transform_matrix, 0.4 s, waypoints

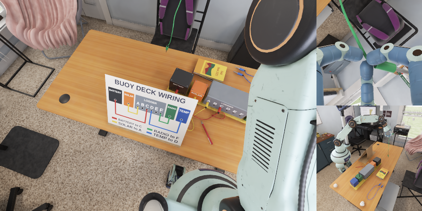R 677 311 535, 52 21 -82, 76 31 57, 7, tips 0 -18 133, 8 0 127, -8 1 128. Base. Head 17 66. Camera 26 227 817, 38 12 -92, 30 -96 0
matrix: -0.375 0.764 0.525 0.677 0.927 0.307 0.215 0.311 0.003 0.567 -0.824 0.535; gripper: 0.007; thumb: 0.000 -0.018 0.133; index: 0.008 0.000 0.127; middle: -0.008 0.001 0.128
base: 0.000 0.000 0.000
head: 0.300 1.157

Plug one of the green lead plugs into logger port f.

matrix: -0.390 0.756 0.526 0.678 0.921 0.317 0.227 0.311 0.005 0.573 -0.819 0.541; gripper: 0.005; index: -0.007 0.000 0.116; middle: 0.006 -0.001 0.116
